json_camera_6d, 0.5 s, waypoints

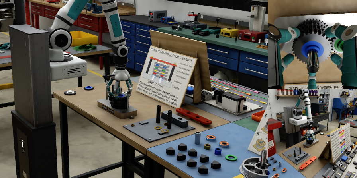R -75 30 2251, -1 95 31, 36 -28 89, 84, tips 0 -50 146, 48 -16 146, 29 40 146, -30 40 146, -48 -15 146. Base. Camera 817, 2 -95 -31
{"arm": {"position": [-0.075, 0.030, 2.251], "rotation": [-0.931, -0.125, 0.342, 0.364, -0.284, 0.887], "gripper": 0.084, "thumb": [0.000, -0.050, 0.146], "index": [0.048, -0.016, 0.146], "middle": [0.029, 0.040, 0.146], "ring": [-0.030, 0.040, 0.146], "little": [-0.048, -0.015, 0.146]}, "base": [0.000, 0.000, 0.000]}

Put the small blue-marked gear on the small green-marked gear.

{"arm": {"position": [-0.087, -0.050, 2.249], "rotation": [-0.931, -0.124, 0.343, 0.364, -0.285, 0.887], "gripper": 0.063, "thumb": [0.000, -0.044, 0.146], "index": [0.039, -0.012, 0.145], "middle": [0.023, 0.032, 0.145], "ring": [-0.024, 0.033, 0.145], "little": [-0.039, -0.013, 0.145]}, "base": [0.000, 0.000, 0.000]}
